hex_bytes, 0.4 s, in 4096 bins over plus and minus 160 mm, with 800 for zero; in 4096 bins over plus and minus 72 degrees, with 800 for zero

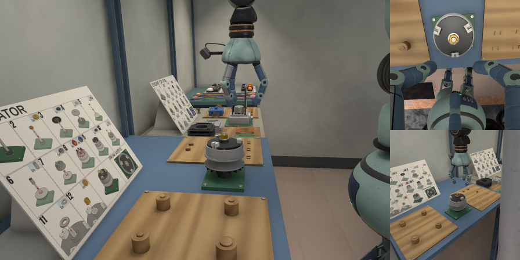R 109 122 701, -2 100 1, 71 1 71, 60, tips 0 -38 147, 33 19 146, -33 19 147. Base. Camera 342, -1 27 96, 100 4 0

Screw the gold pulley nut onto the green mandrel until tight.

6FE8AB71E800800800942800800800800800800800800800800800800
